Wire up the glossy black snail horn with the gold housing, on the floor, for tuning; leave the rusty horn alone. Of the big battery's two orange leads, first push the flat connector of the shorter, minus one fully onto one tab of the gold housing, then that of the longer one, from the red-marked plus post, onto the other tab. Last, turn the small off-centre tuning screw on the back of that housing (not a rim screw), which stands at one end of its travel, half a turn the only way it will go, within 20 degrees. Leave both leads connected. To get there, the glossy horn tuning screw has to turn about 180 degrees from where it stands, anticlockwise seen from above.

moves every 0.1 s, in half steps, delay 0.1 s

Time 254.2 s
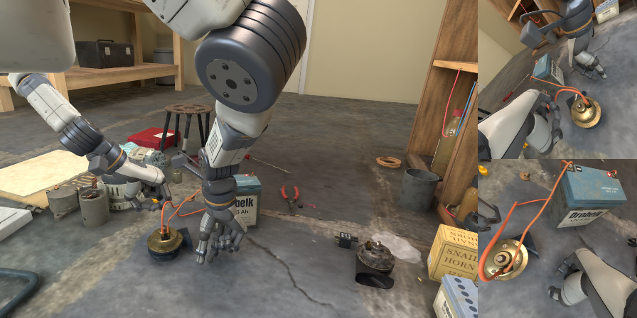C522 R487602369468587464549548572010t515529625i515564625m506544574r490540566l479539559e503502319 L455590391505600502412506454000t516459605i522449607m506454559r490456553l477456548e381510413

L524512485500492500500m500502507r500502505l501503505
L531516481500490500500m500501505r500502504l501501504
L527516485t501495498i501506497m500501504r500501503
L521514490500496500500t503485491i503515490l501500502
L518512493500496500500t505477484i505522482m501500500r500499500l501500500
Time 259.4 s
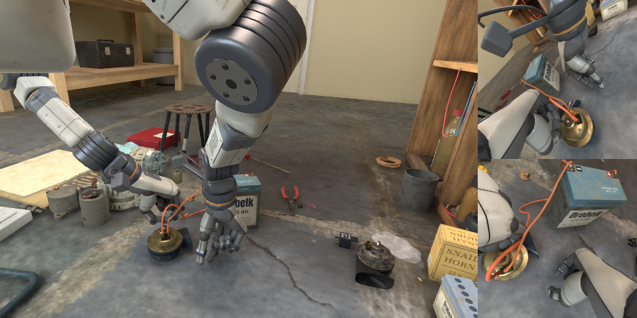C522 R487602369468587464549548572010t515529625i515564625m506544574r490540566l479539559e503502319 L463595387505600503415505448000t516458606i519450608m507455563r490457556l478458551e388516405

L500512500
L500512500
L499512501
L496514501
L494518503
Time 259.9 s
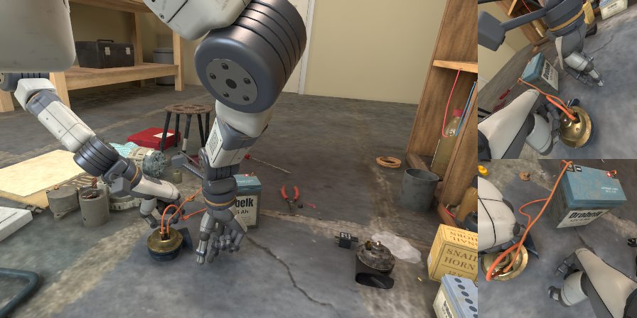C522 R487602369468587464549548572010t515529625i515564625m506544574r490540566l479539559e503502319 L463598386506600503415506448000t516458606i519450608m507455563r490457556l478458551e389516404

L493520501
L493520501
hold
hold
L493520501501508504500
L493520501501516504500
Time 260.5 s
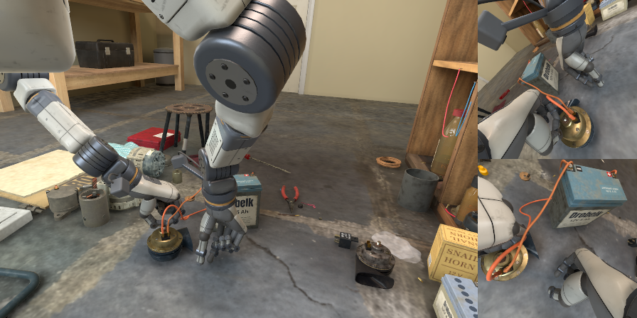C522 R487603369468587464549548572010t515529625i515564625m506544574r490540566l479539559e503502320 L463598387506600502415507448000t516458605i520450607m507455563r490457556l478458551e389516404

L493520501501518504500
L493520501501518504500
L493520501501520504500
L493520501501520504500
L490520501501520504500
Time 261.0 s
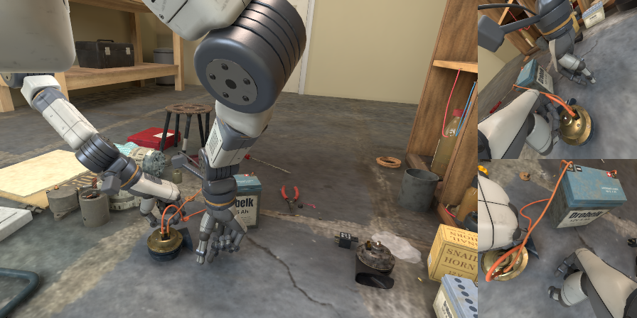C522 R487602369468587464549548572010t515529625i515564625m506544574r490540566l479539559e503502319 L464598387507600502407507464000t516458605i520450607m507455563r490457556l478458551e389515409

L490520501500518503500
L490520501501512504500
hold
hold
L490522501500510503500e510500510
